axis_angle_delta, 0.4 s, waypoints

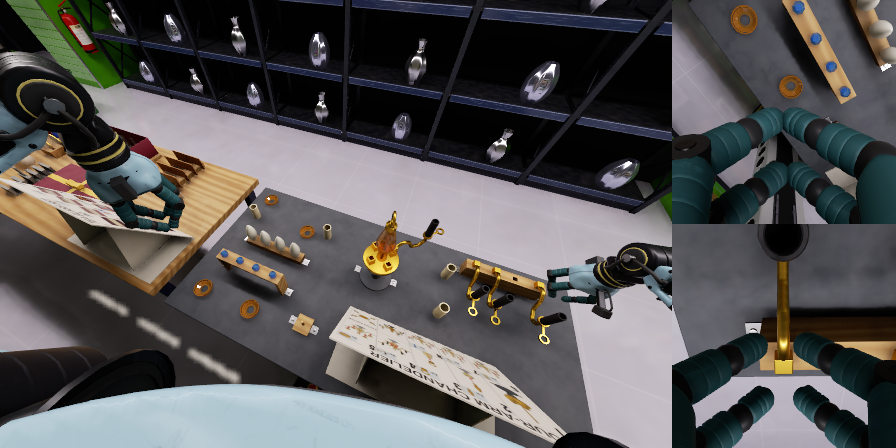R 447 -551 135, 15 -3 -99, 25 97 1, 14, tips 18 -17 130, 19 13 129, -19 13 129, -19 -14 129. L 341 370 400, 0 0 -100, 67 -74 0, 0, tips 19 6 130, 19 -7 131, -19 -4 130, -19 9 130. Base. Head 9 53. Camera 127 10 732, 60 9 -80, 15 -99 0

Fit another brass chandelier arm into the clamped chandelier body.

right position: 1.2 -0.2 -6.3; rotation: -0.88 -0.47 -0.09 0.8; gripper: 2.2; thumb: 0.0 -0.2 0.1; index: 0.0 0.6 0.1; middle: 0.0 0.6 0.1; ring: 0.0 -0.5 0.1
left position: 0.0 0.1 0.0; thumb: 0.0 -0.2 -0.1; index: 0.0 0.3 -0.2; middle: 0.0 0.4 -0.2; ring: 0.0 -0.4 -0.1
base: 0.0 0.0 0.0
